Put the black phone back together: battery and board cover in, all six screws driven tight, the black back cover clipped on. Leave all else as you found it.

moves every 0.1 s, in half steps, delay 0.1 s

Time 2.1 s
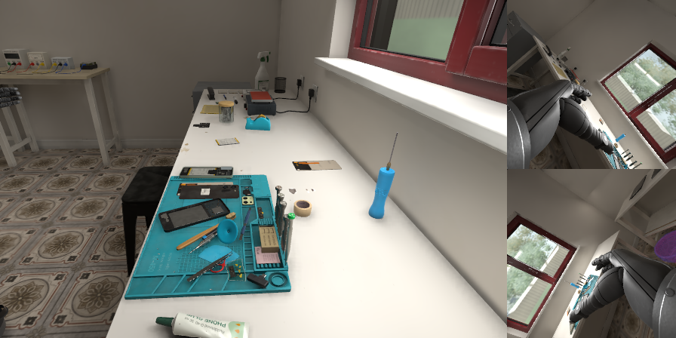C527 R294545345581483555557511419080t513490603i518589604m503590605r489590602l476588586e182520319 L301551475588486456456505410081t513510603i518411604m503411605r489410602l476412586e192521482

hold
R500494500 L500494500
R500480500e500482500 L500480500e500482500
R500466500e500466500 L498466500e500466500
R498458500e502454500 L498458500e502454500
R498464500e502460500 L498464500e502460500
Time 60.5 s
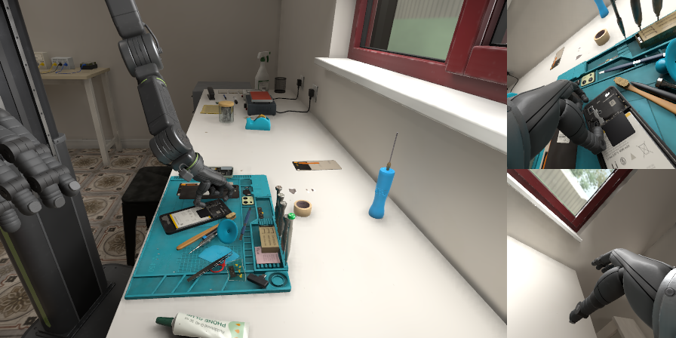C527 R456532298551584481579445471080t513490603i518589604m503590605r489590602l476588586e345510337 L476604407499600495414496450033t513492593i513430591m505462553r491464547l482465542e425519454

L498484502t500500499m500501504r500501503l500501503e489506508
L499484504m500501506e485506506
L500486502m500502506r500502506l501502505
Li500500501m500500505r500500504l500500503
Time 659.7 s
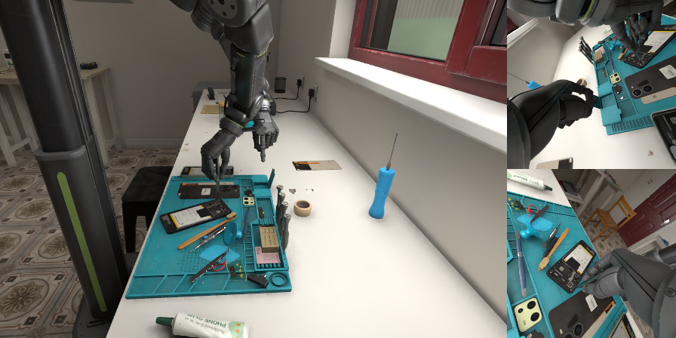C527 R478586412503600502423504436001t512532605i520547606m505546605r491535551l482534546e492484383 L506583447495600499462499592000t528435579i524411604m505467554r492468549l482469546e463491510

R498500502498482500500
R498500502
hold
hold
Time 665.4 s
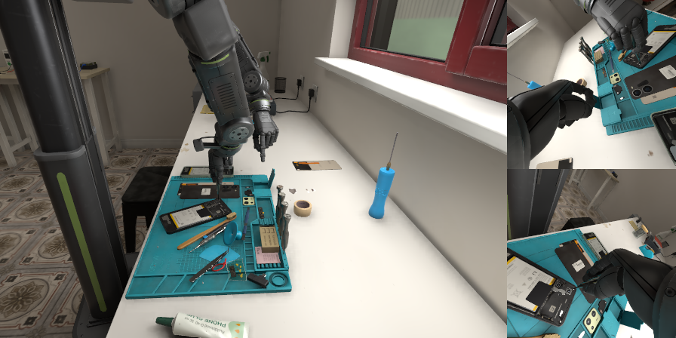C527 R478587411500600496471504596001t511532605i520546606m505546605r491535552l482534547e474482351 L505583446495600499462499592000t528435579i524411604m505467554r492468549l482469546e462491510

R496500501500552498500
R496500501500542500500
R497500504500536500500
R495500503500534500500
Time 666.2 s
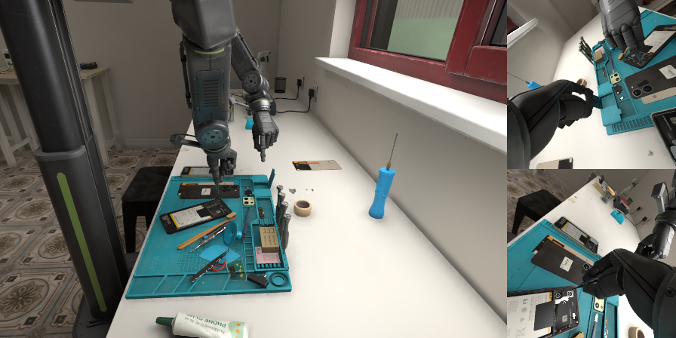C527 R478587411498600497519504598001t511532605i520546606m505546605r491535552l482534547e479478353 L506583447495600499462499592000t528435579i524411604m505467554r492468549l482469546e462491510

R496500501498544498500e478514486
R496500501498550500500e469518481
R498500502500554500500
R498500502500558500500
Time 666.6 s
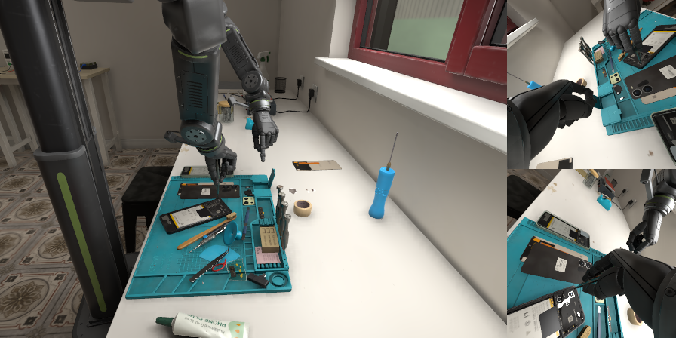C527 R477587411497600497542504590001t511532605i520546606m505546605r491535552l482534547e475481351 L506583447495600499462499592000t528435579i524411604m505467554r492468549l482469546e462491510

R496500501500562500500
R495500503500566500500
R495500503500570500500
R495500503500572498500
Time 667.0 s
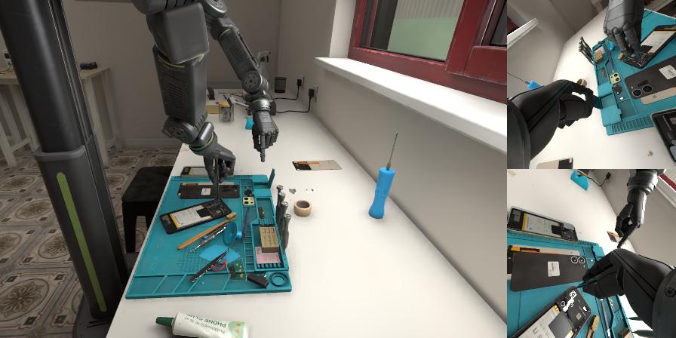C527 R477587411496600498571504571001t511532605i520546606m505546605r491535552l482534547e471484350 L505583446495600499462499592000t528435579i524411604m505467554r492468549l482469546e462491510

R495500503500574498500
R497500504500574498500e489534517
R498500502500570500500
R497500504498562500500
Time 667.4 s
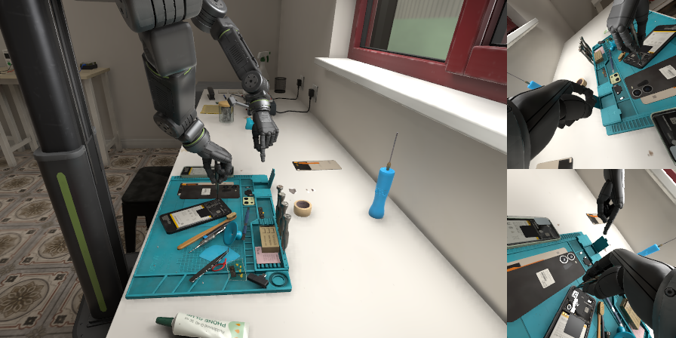C527 R477587411496600500593504537001t511532605i520546606m505546605r491535552l482534547e468490352 L505583446495600499462499592000t528435579i524411604m505467554r492468549l482469546e462491510

R497500504498550500500
R497500504498536500500
R498500502500522498500
hold
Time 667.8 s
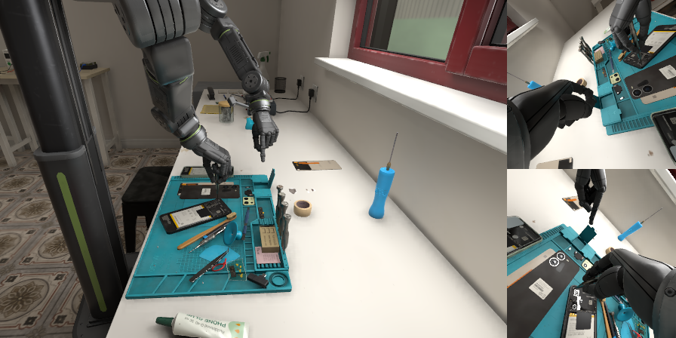C527 R477587412495600500599504510001t511532605i520546606m505546605r491535552l482534547e467493354 L505583447495600499462499592000t528435579i524411604m505467554r492468549l482469546e462491510

hold
hold
hold
hold
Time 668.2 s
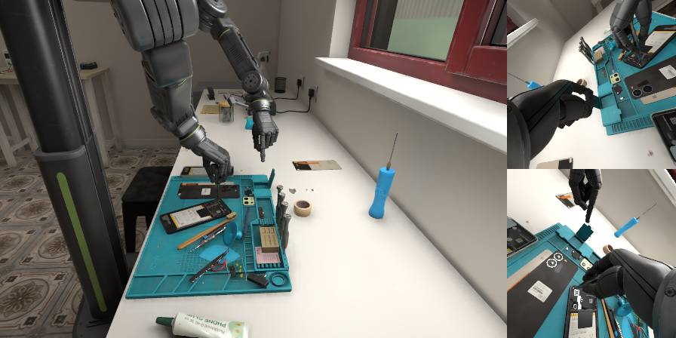C527 R477587412496600501600504507001t511532605i520546606m505546605r491535552l482534547e467493354 L505583446495600499462499592000t528435579i524411604m505467554r492468549l482469546e462491510

hold
hold
hold
hold
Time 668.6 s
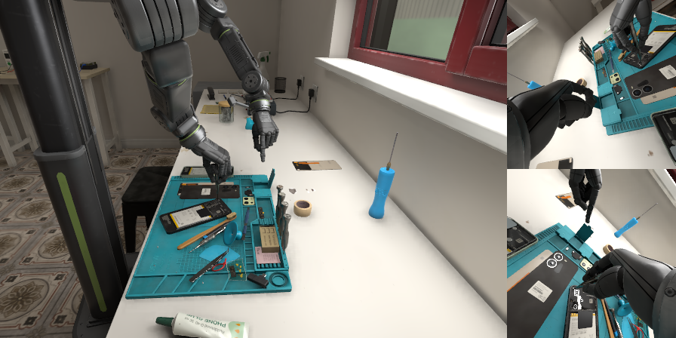C527 R477587412496600501600504508001t511532605i520546606m505546605r491535552l482534547e467493354 L505583447495600499462499592000t528435579i524411604m505467554r492468549l482469546e462491510

hold
hold
R498500502
hold
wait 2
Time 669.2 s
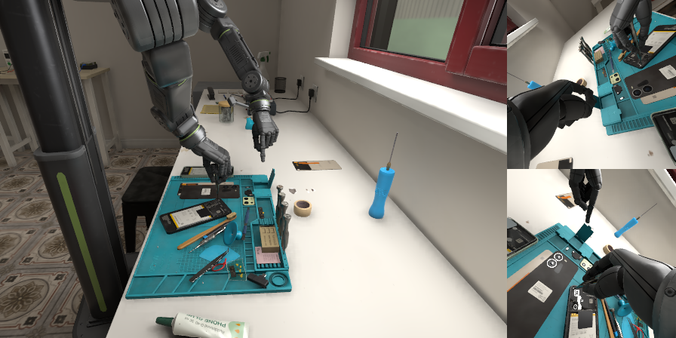C527 R477587412496600501600504508001t512532605i520546606m505546605r491535552l482534547e467493354 L505583447495600499462499592000t528435579i524411604m505467554r492468549l482469546e462491510

hold
hold
hold
hold
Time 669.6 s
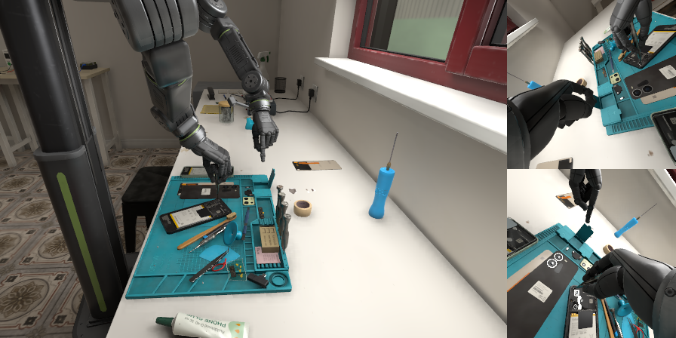C527 R477587412496600501600504508001t512532605i520547606m505546605r491535552l482534547e467493354 L505583447495600499462499592000t528435579i524411604m505467554r492468549l482469546e462491510

hold
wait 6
Rt500505499
hold
hold
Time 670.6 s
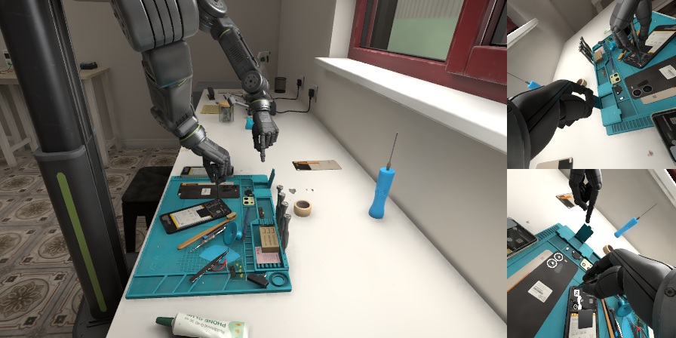C527 R477587412496600501600504508001t511532605i520547606m505546605r491535552l482534547e467493354 L505583447495600499462499592000t528435579i524411604m505467554r492468549l482469546e462491510

hold
R498496502
R498492502
R498490502
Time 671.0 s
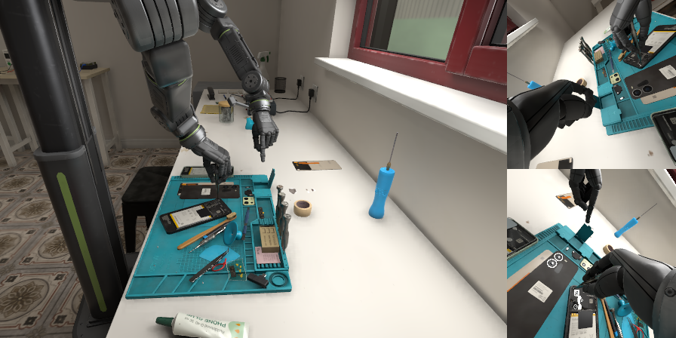C527 R477587412496600501600504508001t511532605i520547606m505546605r491535552l482534547e467493354 L505583447495600499462499592000t528435579i524411604m505467554r492468549l482469546e462491510

R498488502500498500500
R498490502500482500500
R498494500500466500500
R498496498500450500500e512472486
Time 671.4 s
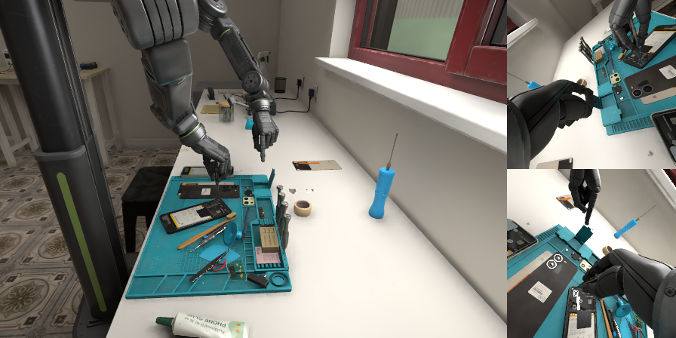C527 R477586412496600501599504512001t511532605i520547606m505546605r491535552l482534547e467492352 L505583447495600499462499592000t528435579i524411604m505467554r492468549l482469546e462491510

R498498498500440500500
R498498498500432500500
R498500500500426502500
R498498500500418502500e518462489
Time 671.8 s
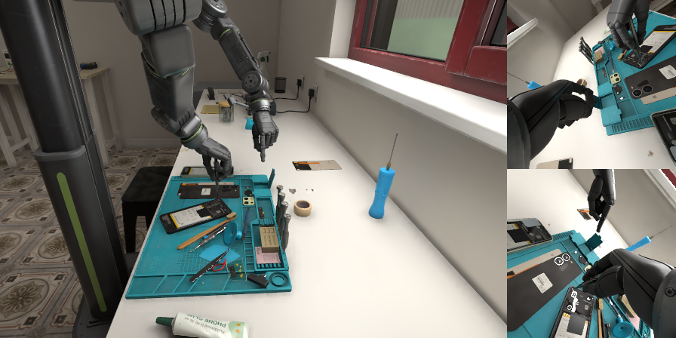C527 R477586411496600500590504544001t511532605i520547606m505546605r491535552l482534547e469487350 L506583446495600499462499592000t528435579i524411604m505467554r492468549l482469546e462491510

R498498500500410500500
R500498498500400500500
R500498498500390500500e535464508
R500498498500380502500
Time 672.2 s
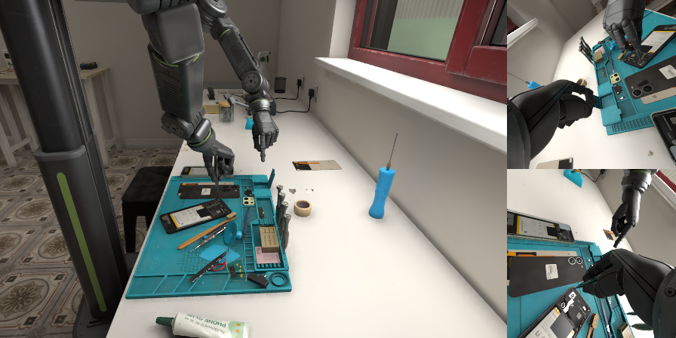C527 R477586411497600497557504582001t511532605i520547606m505546605r491535552l482534547e473481349 L506583447495600499462499592000t528435579i524411604m505467554r492468549l482469546e462491510

R500500498500374502500
R502500498498368502500
R502498498498364502500
R502498500498360502500
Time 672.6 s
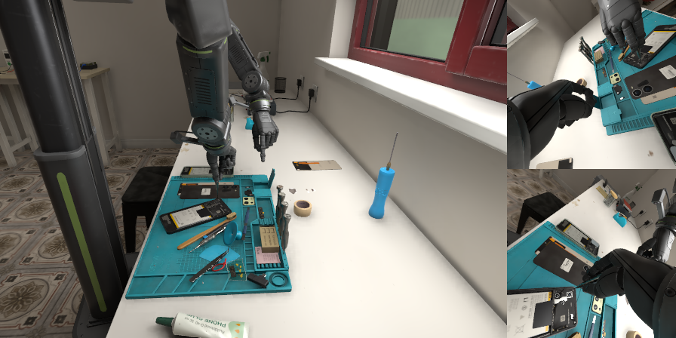C527 R477586411499600496491504599001t511532605i520547606m505546605r491535552l482534547e480477354 L506583446495600499462499592000t528435579i524411604m505467554r492468549l482469546e462491510

R502498502498358502500e543510563
R501498504498360500500
R501498504498364500500e530522567
R501498504498370500500
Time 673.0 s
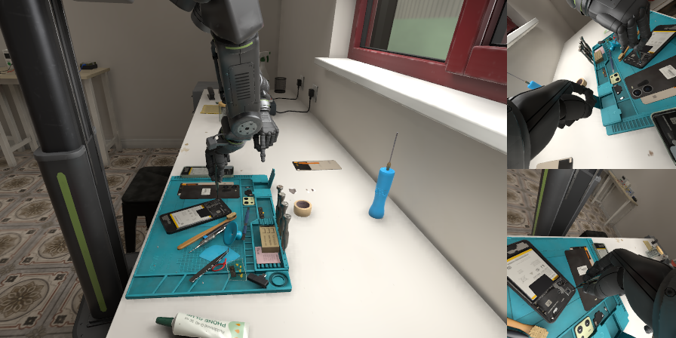C527 R478586411503600496423505564001t511532605i520547606m505546605r491535552l482534547e487479364 L506583447495600499462499592000t528435579i524411604m505467554r492468549l482469546e462491510

R499500504498378500500e524524569
R499500506498386500500
R499500506498394498500
R499498508498404498500e512516553
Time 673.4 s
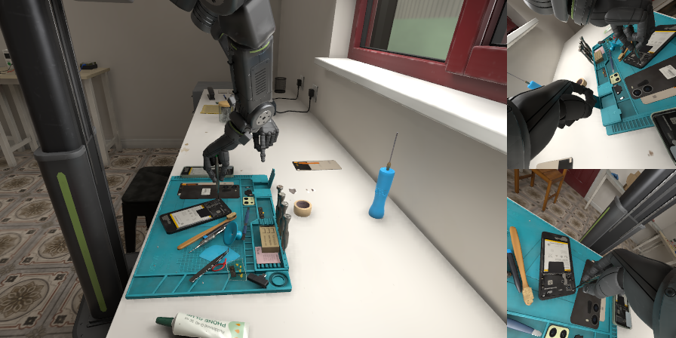C527 R478586411505600498400505502001t511532605i520547606m505546605r491535552l482534547e491481374 L506583447495600499462499592000t528435579i524411604m505467554r492468549l482469546e462491510

R497498508498414498500e507516544
R497498506498422500500
R495500503500430500500
R497500504500436500500
